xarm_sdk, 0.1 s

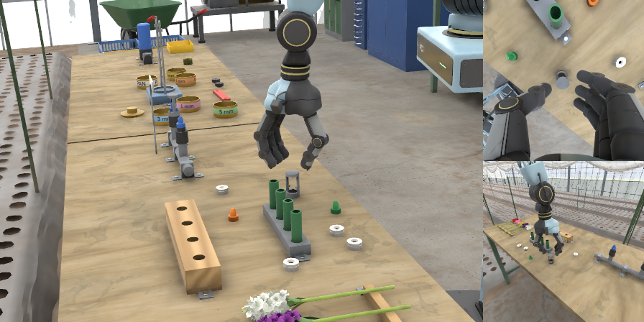R 501 181 93, 6 -4 -100, 87 -48 7, 44, tips 0 -35 176, 30 32 178, 0 32 178, -30 33 178. Camera 566 1678 604, 3 -94 -33, -100 -1 -5
arm.set_servo_cartesian([501.4, 181.4, 92.9, 175.9, 0.5, 61.1])
arm.set_gripper_position(245)
arm.move_thumb(0.0, -34.7, 176.1)
arm.move_index(30.3, 32.5, 178.3)
arm.move_middle(0.0, 32.4, 178.1)
arm.move_ring(-30.3, 32.6, 177.9)

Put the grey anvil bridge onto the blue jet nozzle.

arm.set_servo_cartesian([500.6, 181.4, 88.0, 176.1, 0.3, 60.7])
arm.set_gripper_position(248)
arm.move_thumb(0.0, -35.3, 176.0)
arm.move_index(30.3, 32.6, 178.2)
arm.move_middle(0.0, 32.8, 178.0)
arm.move_ring(-30.3, 32.7, 177.8)
